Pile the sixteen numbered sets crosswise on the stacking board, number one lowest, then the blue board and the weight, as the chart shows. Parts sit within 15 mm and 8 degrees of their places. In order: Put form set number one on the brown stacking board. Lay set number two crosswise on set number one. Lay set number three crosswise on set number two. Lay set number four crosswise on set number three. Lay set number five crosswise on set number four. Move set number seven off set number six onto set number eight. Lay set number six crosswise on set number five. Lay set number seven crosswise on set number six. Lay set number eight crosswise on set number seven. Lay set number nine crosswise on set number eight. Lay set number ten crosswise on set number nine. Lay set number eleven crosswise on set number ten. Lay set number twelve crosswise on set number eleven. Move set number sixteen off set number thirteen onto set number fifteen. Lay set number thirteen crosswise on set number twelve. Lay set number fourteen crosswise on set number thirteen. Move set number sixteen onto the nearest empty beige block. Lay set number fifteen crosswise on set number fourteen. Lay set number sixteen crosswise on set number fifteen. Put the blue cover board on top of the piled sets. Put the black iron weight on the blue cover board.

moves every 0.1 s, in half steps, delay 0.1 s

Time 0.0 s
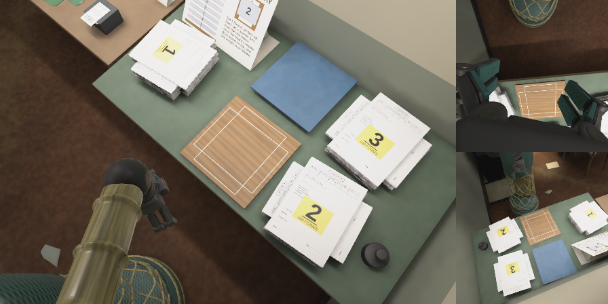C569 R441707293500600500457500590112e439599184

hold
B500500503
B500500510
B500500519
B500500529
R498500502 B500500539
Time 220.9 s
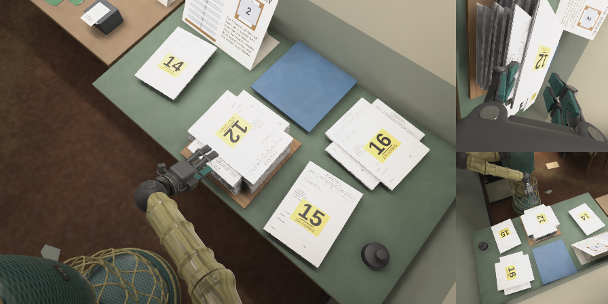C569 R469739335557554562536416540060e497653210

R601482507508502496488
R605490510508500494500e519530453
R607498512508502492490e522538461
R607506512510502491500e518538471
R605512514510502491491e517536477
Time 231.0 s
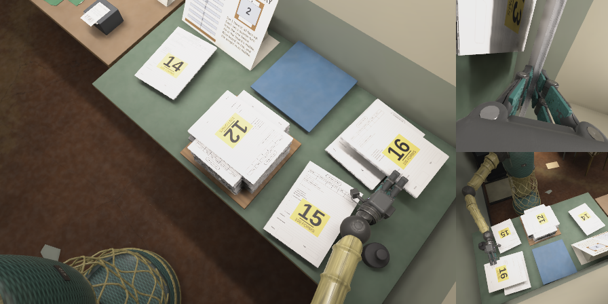C569 R618760322570514570510401509011e512729183

R471492528e500488508
R469492528504496500500e503482512
R469490526e503478510
R471490524504498500500e503476512
R469492522504496500500
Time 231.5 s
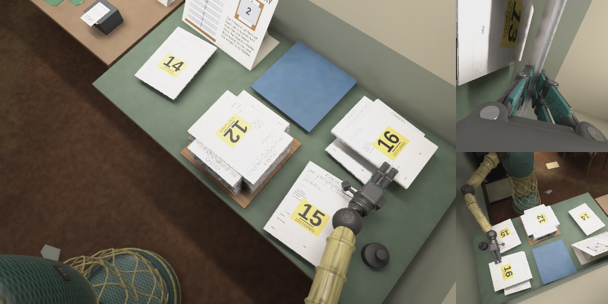C569 R612759329568513572510401510011e513722187

R469490520e503472510
R473490514504498498500
R473488512504496498500e502456508
R474494505502496500500
R478488501502498500500e498452506
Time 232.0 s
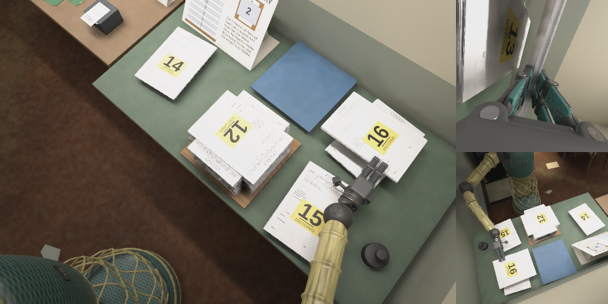C569 R604759333566513574509401510011e513712190

R480492495504498500500e498450508
R483486491504496500500e496448502
R485490485e496452502
R489488479504498500500e494450498
R490486472e494450498
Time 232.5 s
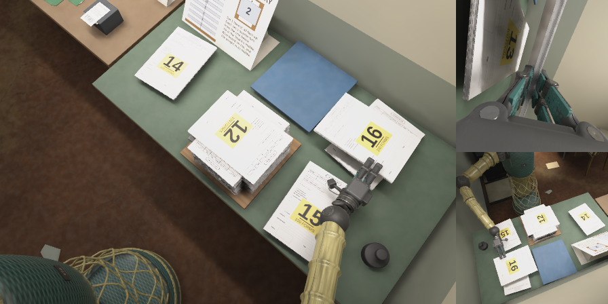C569 R600758332563514576509401511011e512697191

R494486466504498498500e492450494
R498486462e490450493
R502484458504498500500e489450491
R503482454e487448491
R503482450e487452489
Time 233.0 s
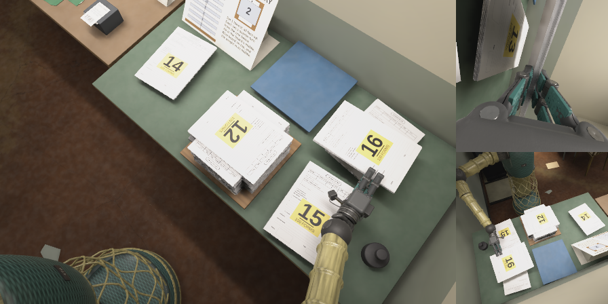C569 R599755321561513578508401510011e510683190

R505482448e487456489
R507482448e487458491
R509482447e485458489
R507482448e485460489
R507480448e485464489
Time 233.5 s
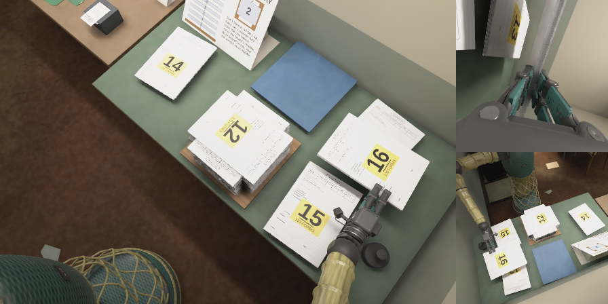C569 R600752308561514578509401510011e506670187

R507480452e487468489
R506482456e489474491
R504486460e490476493
R504488462e492482492
R504486470e492484492
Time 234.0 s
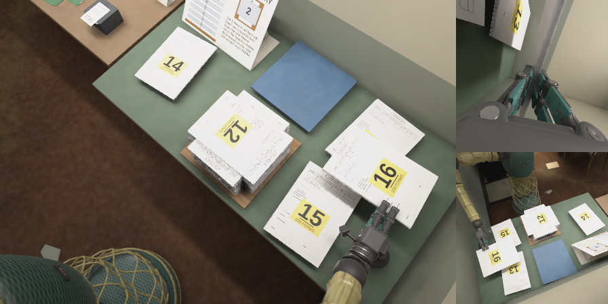C569 R602748293561514578509401511011e503661184

R503488476
R501490484
R500492492
Re498494504
hold
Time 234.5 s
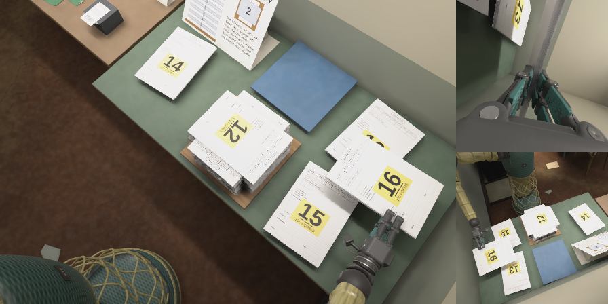C569 R603747287561514578509401511011e501658182

hold
hold
hold
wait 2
R498496500
hold
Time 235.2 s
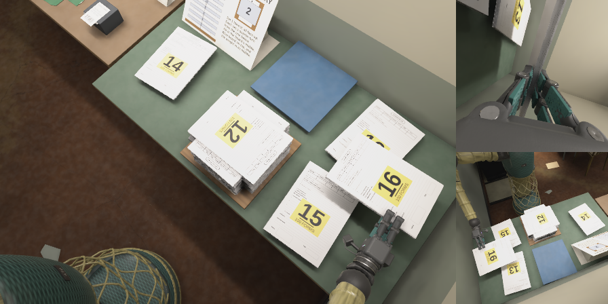C569 R603747287561514578509401511011e501658183

hold
hold
R465494480
R434492462
R415492449504498500500
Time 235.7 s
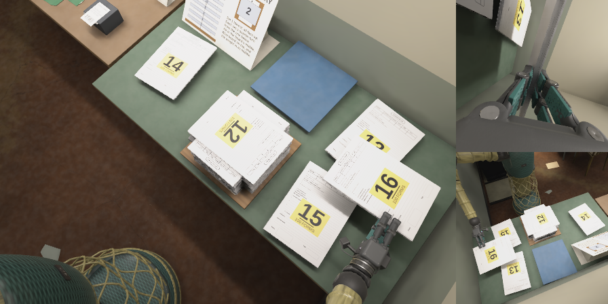C569 R599747284561514578509401511011e500656181

R407496447e475464441
R405506449504498500500e475468445
R405510451504498500500e477478443
R405516449504496500500e481488443
R407520451e485494447
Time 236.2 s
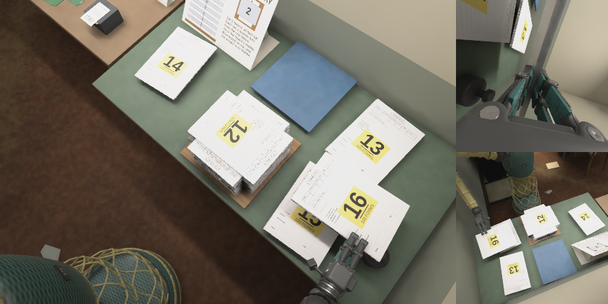C569 R574749270560514579509401511011e493647166

R409530451504498498500e489500451
R411536453e494508456
R420540460504498500500e500518464
R432542466e504520472
R446540473504498500500e509526475
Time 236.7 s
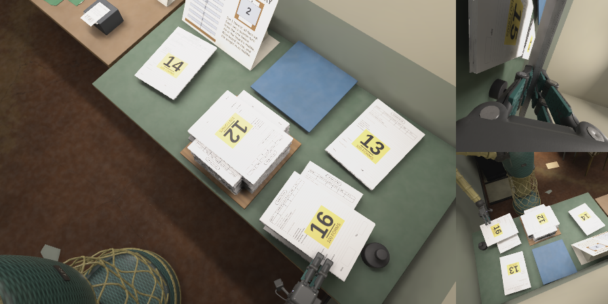C569 R551758257558514580508401511011e490647155

R459536480e511528479
R477532489e513528487
R492532498e516530491
R498528502e516530491
R498524500498500502512e510522493
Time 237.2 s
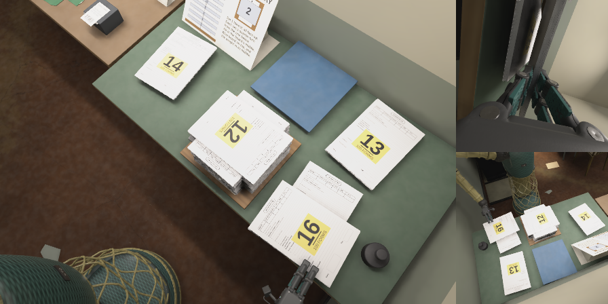C569 R544767254558514581508401511011e493653153

R498516498492500506500
R496514498487500511514
R496518500483500511500
R498520502483500513508
R500520504483500513500
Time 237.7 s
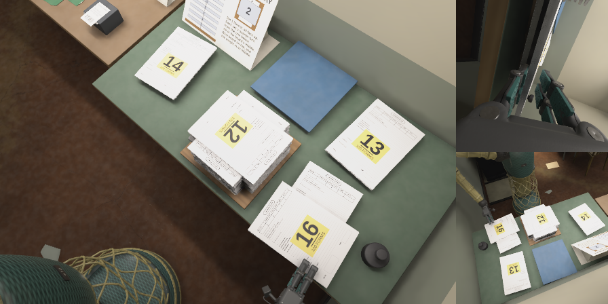C569 R543774253556527578516404522029e493651157

R500516502485500511500
R496506496
R491500490496500502500
R489500487
R489500487
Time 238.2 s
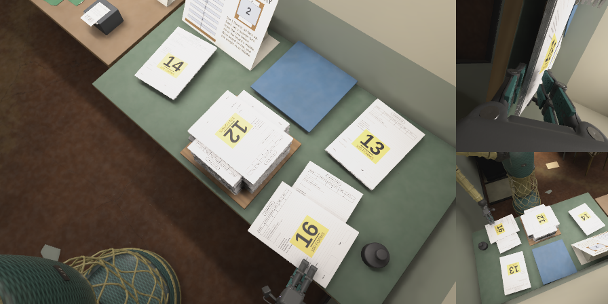C569 R543777252554538576522407530033e492646162

R489498487
R487496485
R479496473
R472490463500500500527
R476468467498500500500
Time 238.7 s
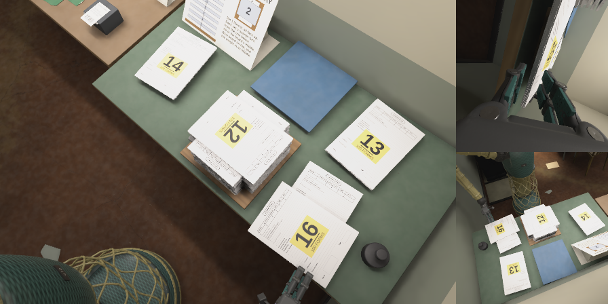C569 R539777248554538575522407531033e490645158

R483450477496500502500
R485440485494500504500e451424519
R485444487494500504500e451418551
R491464490e466446544
Re489482519
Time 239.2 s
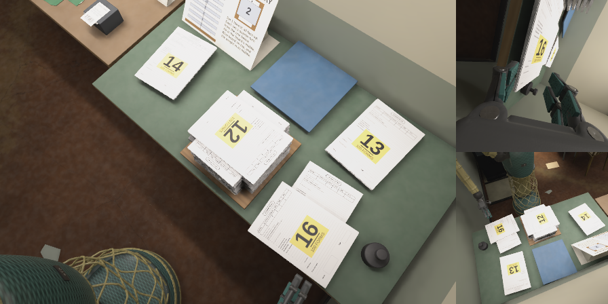C569 R534764241553542574525409534060e479629161

hold
hold
R498498504
hold
R505492518498502500500
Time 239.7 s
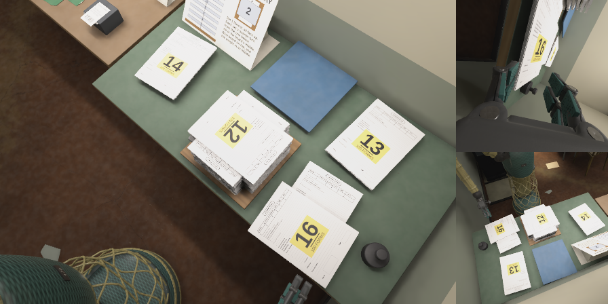C569 R534763240553542574525409534060e478626163

R515482547
R524474577496504502500
R529476595494506502500
R532480600494508502500e496482604
R535486598494508504500e494486608
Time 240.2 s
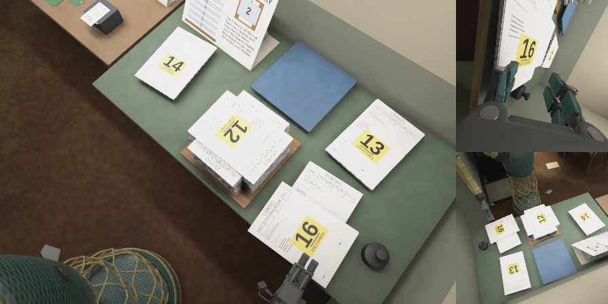C569 R539759255554545571527411536060e477623176

R538490600496508504500e494494608
R536494602496508502500
R536498602494508502500
R538500602494508504500e490510609
R540502602496508504500e490516605
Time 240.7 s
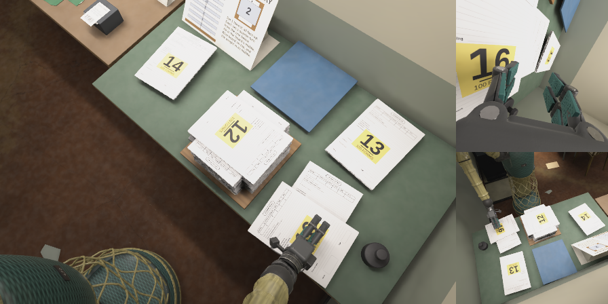C569 R551757285558551564533414538060e476622205

R542506600496508504500e491522601
R541510598496508504500e491528599
R541512598496508502500
R541516596496506502500
R541518590496506502500
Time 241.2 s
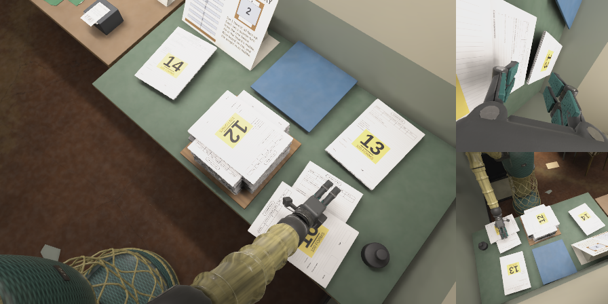C569 R561760310560555558539416539060e474629232

R538520576498504502500
R534518564498504500500e499542558
R527516549e499536548
R520512539e502530534
R513508523500500500500e503522520
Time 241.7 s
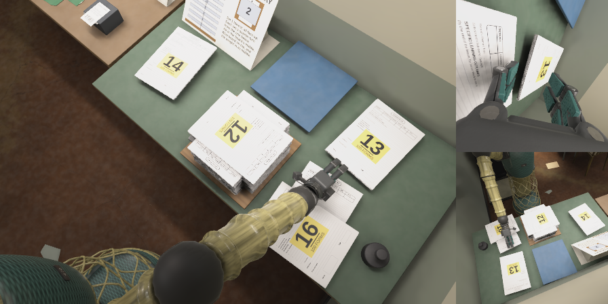C569 R572766331561557555542418539060e475641249

R507502510
hold
hold
hold
hold
hold
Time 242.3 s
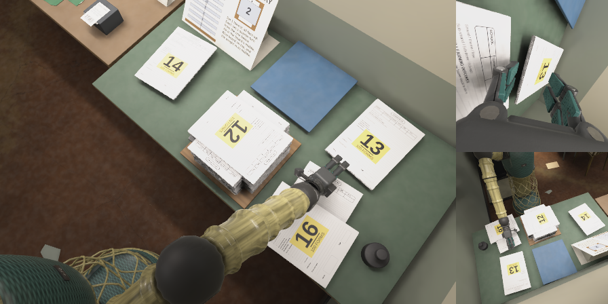C569 R573767333561558555542418539060e475643252

R502502498
hold
hold
hold
R530514502500500500486
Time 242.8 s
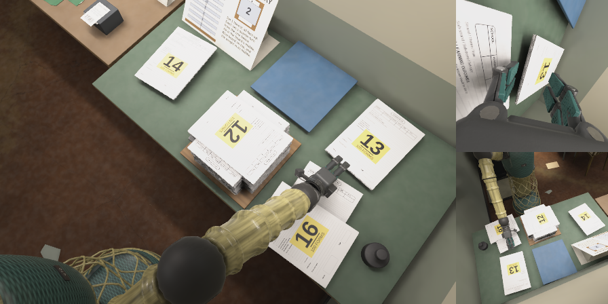C569 R573767333561558555542418539060e475644251

R558530505502498500484
R561542509
R547538515
R534530528
R530530530
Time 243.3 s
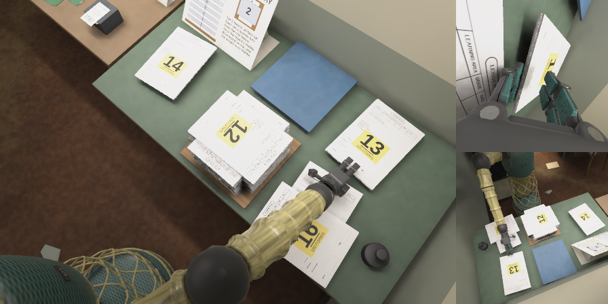C569 R586775336560557556542418539044e485656249

R529530526
R529528522500500500460
R515514513500500500460
R500500508500500498460
R494496502500500498490
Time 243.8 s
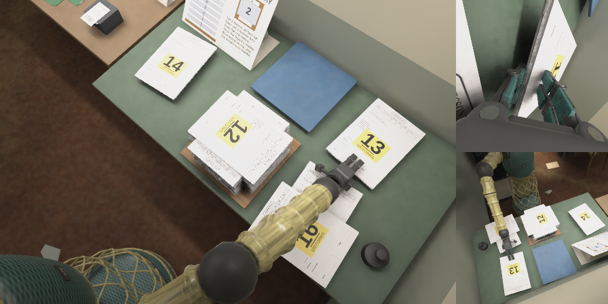C569 R593782341560558555542418539033e489668251

R496502502500500500490
R496494498504498496490
R494476496509498489490e492484502
R492462496515498483490e488480505
R490454497519500479475e492482500
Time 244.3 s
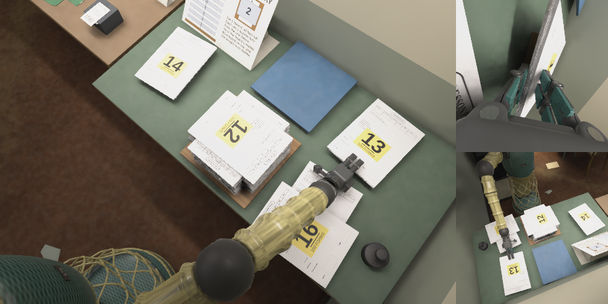C569 R592778341564549559536413533025e487666253

R492454494519500479500e496484496
R496460494515500483500
R498466492513500487500
R496466492511500487500
R494456494513500485500
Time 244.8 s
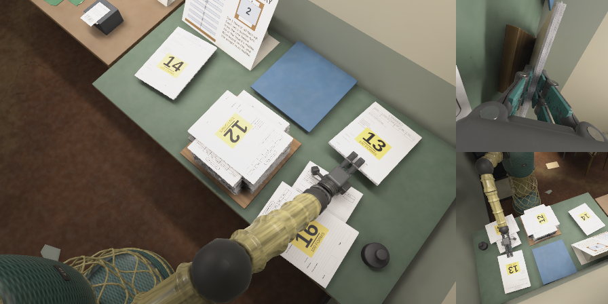C569 R590767340571524566518403517011e486663252

R492450498513500485500
R492468498
R496484500506500496500
R500494500506500496500
hold
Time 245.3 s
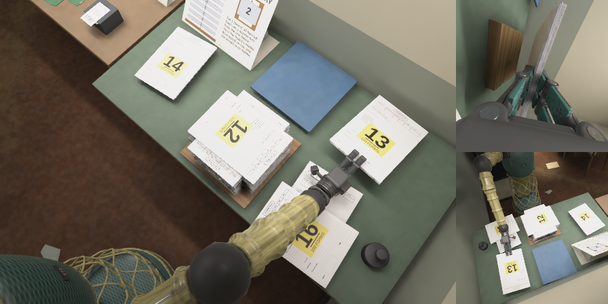C569 R589760339572516567512401511011e486660250

R498496500504500494500
hold
hold
hold
hold
R498494500
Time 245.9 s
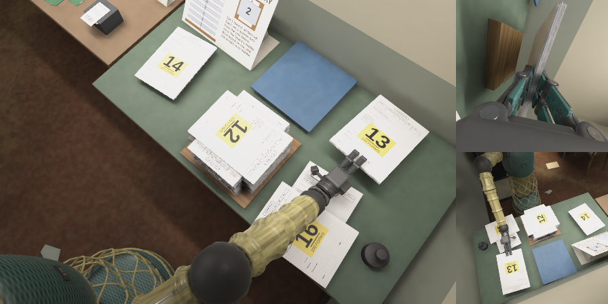C569 R589760339573515567511401510011e486660250

R498492500
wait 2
R498496500
hold
R482484499
R454464499e474456501
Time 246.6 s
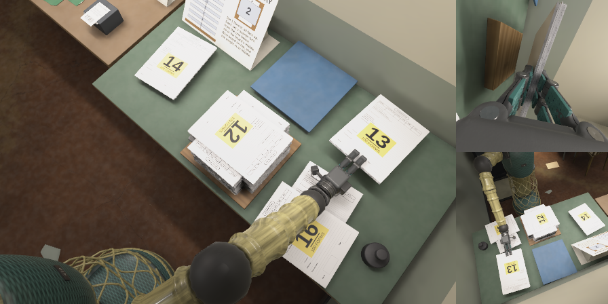C569 R589760339573515567511401510011e486660250

R428446498504498496500e460434502
R412440499
R406444499504498496500
R406450499
R404454501502496498500e450436497
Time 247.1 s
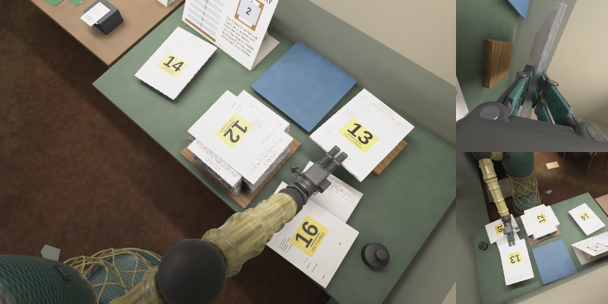C569 R568747338572514568510401510011e476643250

R402456501e448438499
R400458501504496496500e448444501
R400462501504496496500e446448501
R400468501e444452503
R398468502504496496500e444454505
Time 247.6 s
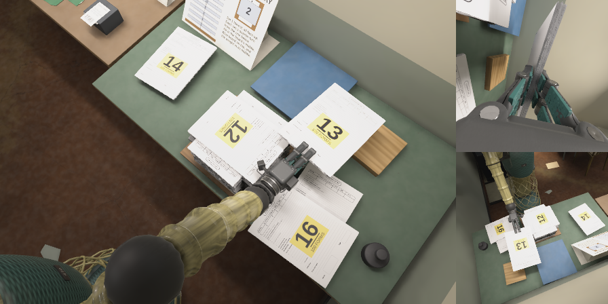C569 R544737338571514569510401510011e461627250

R394472504e444458507
R396476504504496498500e444462507
R396482504e444466509
R394484502502496496500e443470511
R392490502502496496500e443476515
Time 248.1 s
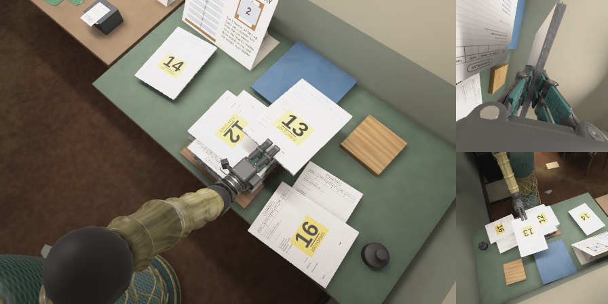C569 R516731339569514571510401510011e445615252

R392496504504494498500e445478519
R396502504
R396512504
R402520503
R414522503502496498500e462506534
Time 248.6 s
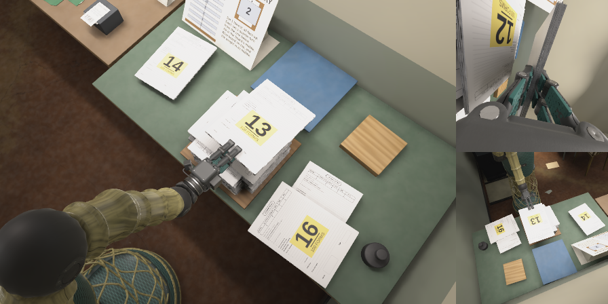C569 R485731339568514572509401510011e429610258

R430524500e470510532
R446524499e480514533
R464528502504498496500e492518534
R484528503e506522532
R496530500e512522527
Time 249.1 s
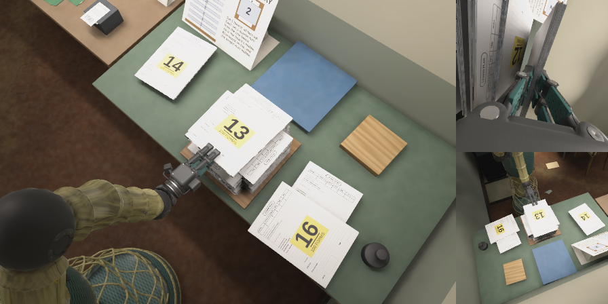C569 R471738339567514573509401511011e422613266

R500526498e509520524
R498520498498500504512e507510510
R498508500492500508500
R498502500489500511500
R500504498485500513500
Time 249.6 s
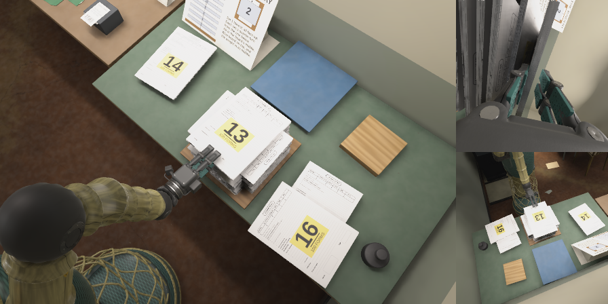C569 R470744339566519573513402514023e424616268

R500504500485500513516
R500502502485500513500
R500502502485500515500
R502502502485500515500
R504504502483500515508
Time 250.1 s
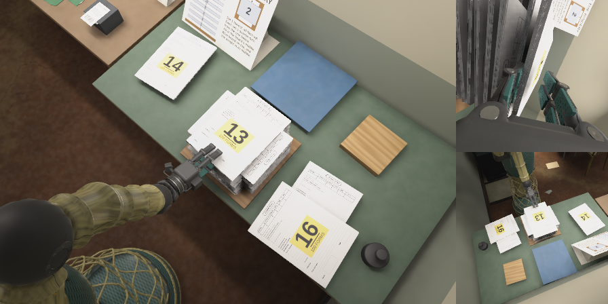C569 R471745340562538568526408528040e423610261

R504508504477500519500e481480479
R498506500481500517500e479482483
R489502491490500509500
R485500485
R485498483
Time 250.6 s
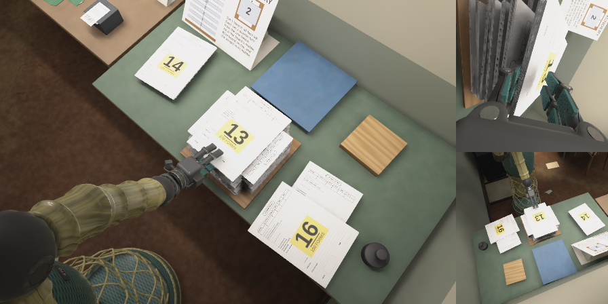C569 R470747339557554562536416540048e420606256

R483498481
R483498481
R479498477
R470496468
R466478464500500500513e468474472
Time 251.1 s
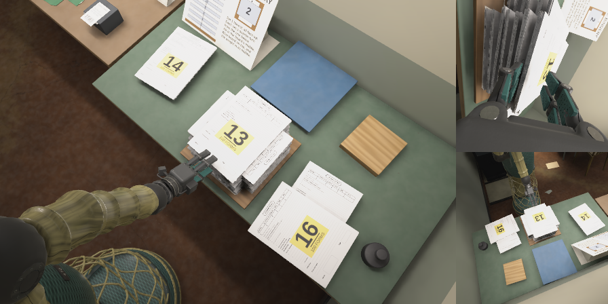C569 R465746333557554562536416540048e418604254

R466452464e449460451
R475452473e455462452
R489474487e477480475
hold
hold
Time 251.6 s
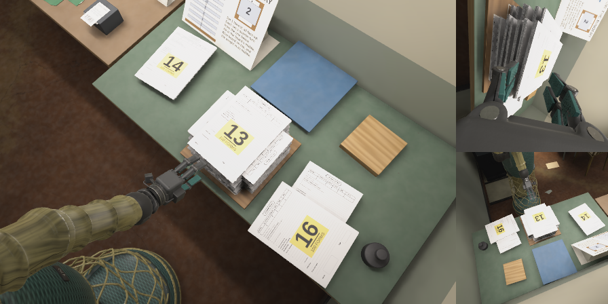C569 R459738326557554562536416540061e409597245

hold
hold
hold
R500500502
hold
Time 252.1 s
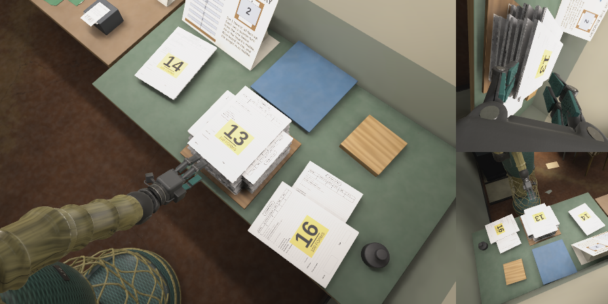C569 R459738326557554562536416540061e409597245

hold
hold
hold
R500502502
hold
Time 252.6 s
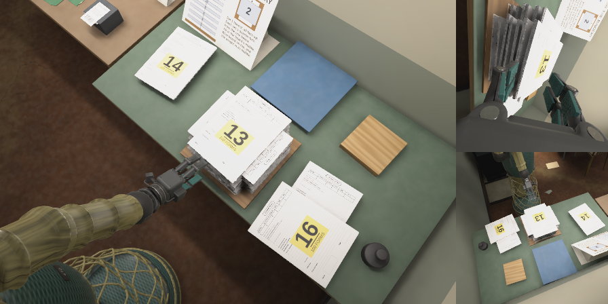C569 R459738327557554562536416540061e409597245

hold
R500500500
hold
R496500502
R473498521
R446494545502498498500e471504522
R429498562504496496500e503512522
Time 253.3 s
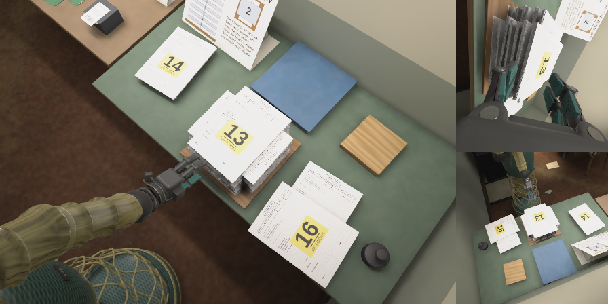C569 R457738328557554562537416540061e407597247

R428504570504496498500e535522526
R432508574504496498500e538528534
R430512576506496496500e538536544
R430516576506496496500e521540555
R432518578506496496500e525546559
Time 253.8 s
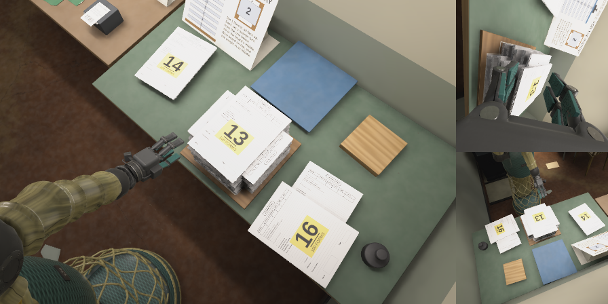C569 R438740347557550566532413538061e412603256

R436520578506496496500e519548561
R438524577506496496500e525556563
R438524579506494496500e519558563
R438526579506494496500e525566563
R440528579506496496500e538578564
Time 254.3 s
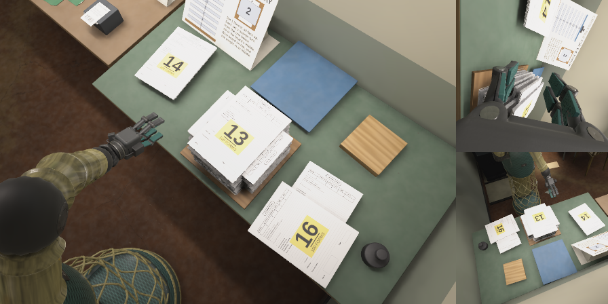C569 R420745369556545569528411535061e416617273

R442530581508496498500e537584562
R444530583508494498500e545596562
R446532581506494496500e549606561
R450534581506496496500e539608558
R450536583506496496500e523608555
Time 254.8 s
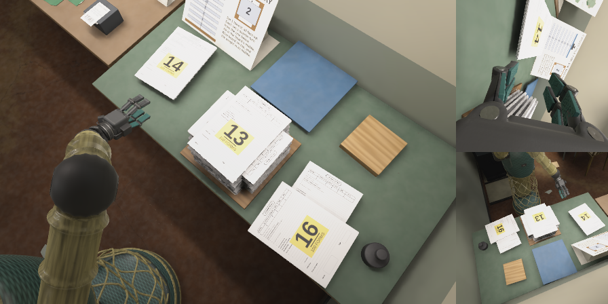C569 R405753392556539573524408532061e427641290

R454536581506494496500e517610551
R462534574e518606543
R471530562504496498500e514594533
R477526549e497568526
R482520539e501556518
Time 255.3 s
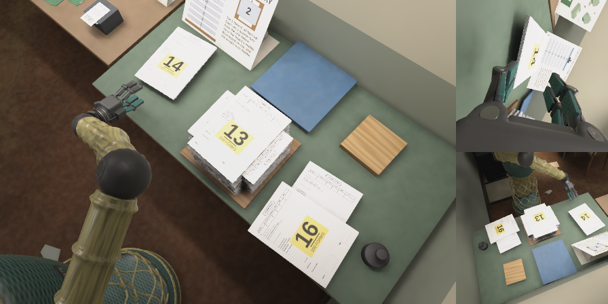C569 R394763412555536575521407529061e432670303

R486514531e511558513
R495510516502498500500e510540507
R500504506e504512502
hold
hold
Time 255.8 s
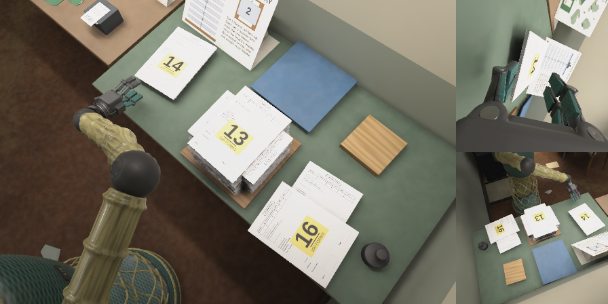C569 R391767419555535576520406529061e433681306

R524526507502498500476
R547552513502498500471
R549554521
R538538530
R532526538
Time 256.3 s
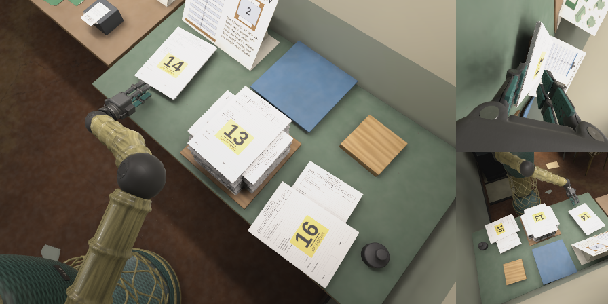C569 R397773421554534577519406528031e435686306

R528520543
R526518539
R522512531
R513506515
R504502504
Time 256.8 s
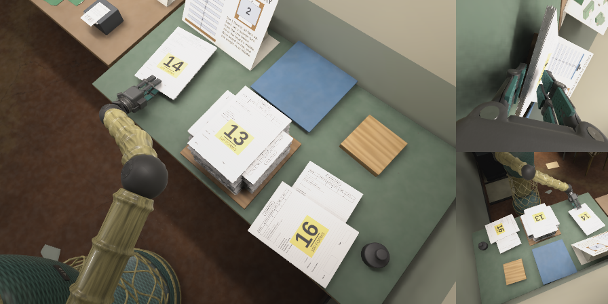C569 R406780432554534577519406528032e434694308

hold
R500498500500498500468
hold
hold
hold
